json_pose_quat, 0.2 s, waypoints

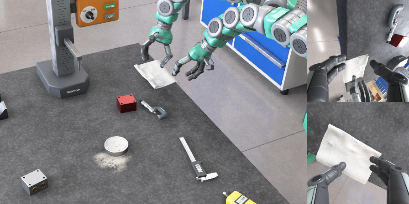R 724 -494 49, 21 10 -97, 86 -50 13, 56, tips 0 -37 146, 12 36 147, -12 36 147. L 618 -364 75, 52 -7 -85, 77 46 43, 56, tips 0 37 145, 12 -36 147, -12 -36 147. Camera 776 1208 1115, -3 -80 -60, -100 1 4
{"right": {"position": [0.724, -0.494, 0.049], "rotation": [0.008, 0.858, 0.501, 0.116], "gripper": 0.056, "thumb": [0.000, -0.037, 0.146], "index": [0.012, 0.036, 0.147], "middle": [-0.012, 0.036, 0.147]}, "left": {"position": [0.618, -0.364, 0.075], "rotation": [0.249, 0.506, 0.818, 0.110], "gripper": 0.056, "thumb": [0.000, 0.037, 0.145], "index": [0.012, -0.036, 0.147], "middle": [-0.012, -0.036, 0.147]}}

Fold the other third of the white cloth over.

{"right": {"position": [0.722, -0.501, 0.051], "rotation": [-0.003, 0.899, 0.417, 0.134], "thumb": [0.000, -0.037, 0.145]}, "left": {"gripper": 0.057, "thumb": [0.000, 0.038, 0.146], "index": [0.012, -0.037, 0.146]}}
